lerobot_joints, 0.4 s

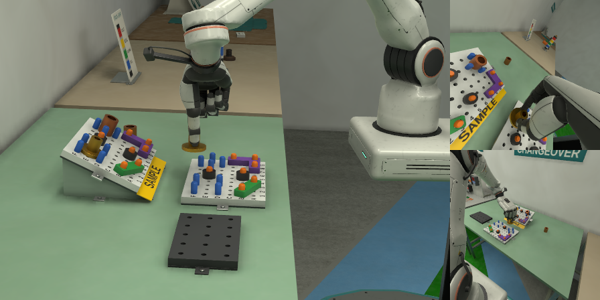R joints -32 34 85 -62 102 100, 594 192 107, -1 -1 -100, -1 -100 1, 7, tips 21 46 176, 23 86 178, 9 64 89, -14 61 79, -31 60 72. Torso joints 470. Camera 595 1799 591, -4 -95 -31, -100 3 3
{"j1.pos": -32.2, "j2.pos": 34.1, "j3.pos": 84.6, "j4.pos": -62.4, "j5.pos": 102.5, "j6.pos": 100.2, "grip.pos": 5, "thumb_x.pos": 21.3, "thumb_y.pos": 46.4, "thumb_z.pos": 176.2, "index_x.pos": 23.2, "index_y.pos": 86.5, "index_z.pos": 178.0, "middle_x.pos": 9.5, "middle_y.pos": 63.8, "middle_z.pos": 89.2, "ring_x.pos": -14.2, "ring_y.pos": 61.1, "ring_z.pos": 79.4, "little_x.pos": -31.1, "little_y.pos": 59.7, "little_z.pos": 71.9, "t1.pos": 469.6}

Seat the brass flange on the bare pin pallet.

{"j1.pos": -40.2, "j2.pos": 40.2, "j3.pos": 75.2, "j4.pos": -62.6, "j5.pos": 111.0, "j6.pos": 100.6, "grip.pos": 0, "thumb_x.pos": 25.7, "thumb_y.pos": 70.4, "thumb_z.pos": 168.1, "index_x.pos": 26.6, "index_y.pos": 62.5, "index_z.pos": 169.4, "middle_x.pos": 9.4, "middle_y.pos": 63.5, "middle_z.pos": 89.1, "ring_x.pos": -14.4, "ring_y.pos": 61.5, "ring_z.pos": 79.1, "little_x.pos": -30.3, "little_y.pos": 59.3, "little_z.pos": 72.4, "t1.pos": 469.7}
